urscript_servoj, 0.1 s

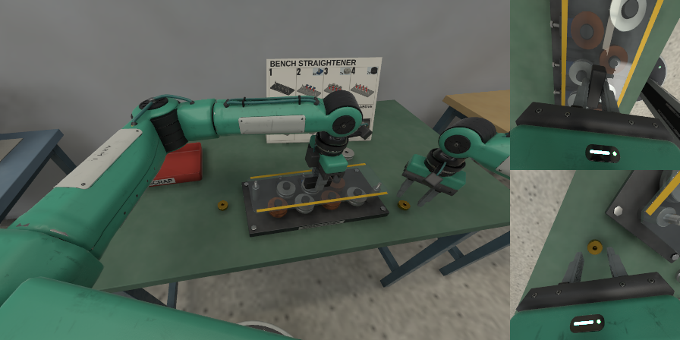R joints 87 62 -90 106 87 -87 -110, 561 -350 51, 0 1 -100, 44 90 1, 42. L joints 86 8 -84 93 86 -96 15, 525 -82 97, 0 0 -100, -94 -35 0, 22. Torso joints 584. Camera 135 13 526, 68 13 -72, 19 -98 0
servoj([1.5104, 1.0770, -1.5776, 1.8468, 1.5254, -1.5128, -1.9196]) # right
rq_move(157) # right
servoj([1.5036, 0.1367, -1.4578, 1.6251, 1.5087, -1.6777, 0.2648]) # left
rq_move(205) # left
set_torso([0.584])

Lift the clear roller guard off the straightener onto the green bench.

servoj([1.5105, 1.0775, -1.5776, 1.8479, 1.5251, -1.5127, -1.9189]) # right
servoj([1.5231, 0.1335, -1.4398, 1.6231, 1.5273, -1.6987, 0.2677]) # left
rq_move(236) # left
